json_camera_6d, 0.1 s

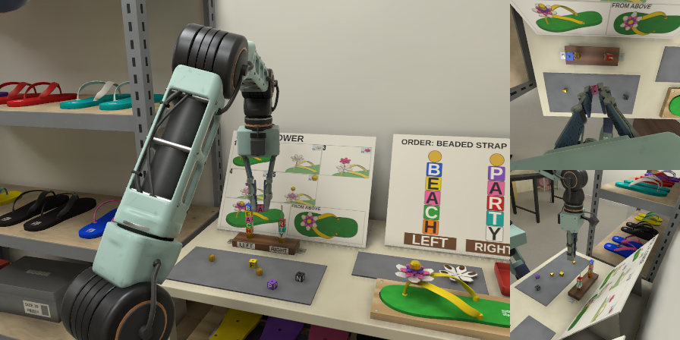R 13 77 1040, 2 96 28, 100 -1 -7, 15. Base. Camera 502, -3 -96 -27
{"arm": {"position": [0.013, 0.077, 1.040], "rotation": [0.062, -0.276, 0.959, 0.998, -0.006, -0.066], "gripper": 0.015}, "base": [0.000, 0.000, 0.000]}

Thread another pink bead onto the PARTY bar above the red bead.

{"arm": {"position": [0.050, 0.059, 1.057], "rotation": [0.213, -0.274, 0.938, 0.977, 0.036, -0.212], "gripper": 0.008}, "base": [0.000, 0.000, 0.000]}
